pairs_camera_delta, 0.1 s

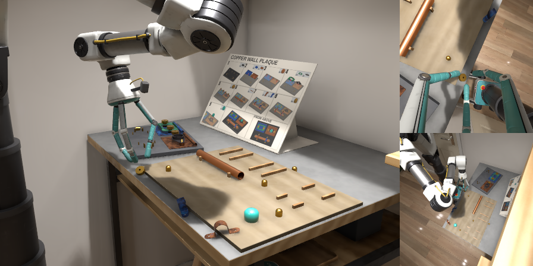R -163 62 999, 22 97 7, -89 23 -40, 36, tips 0 -25 199, 21 12 199, -21 13 200. Base. Camera 406, -1 -96 -29

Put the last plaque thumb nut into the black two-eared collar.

position x=-1 y=+4 z=+0 rotation rx=-0.1 ry=-0.2 rz=+0.1 thumb thumb_x=+0 thumb_y=+0 thumb_z=+0 index index_x=+0 index_y=+0 index_z=+0 middle middle_x=-1 middle_y=-1 middle_z=-1 | base forward=+0 left=+0 turn_left=+0.0
